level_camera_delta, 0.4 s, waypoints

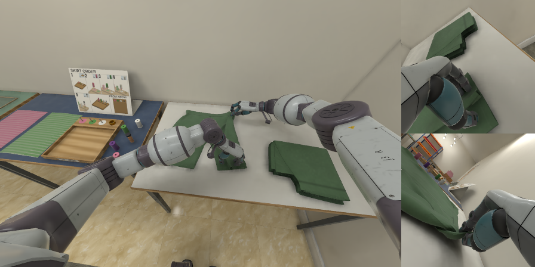R 226 608 709, -53 77 36, -81 -58 4, 0, tips 20 46 154, 35 61 154, 5 61 153. L 152 634 346, -2 100 0, -100 -2 2, 48, tips 21 -23 153, 30 -92 155, 6 -92 155. Base. Camera 662, 0 76 65, 100 0 0

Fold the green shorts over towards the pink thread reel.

R500500500500500500501t505529489i493482492m501494497 L502503500500500500489t500494500i500506500m500505500 B500500500
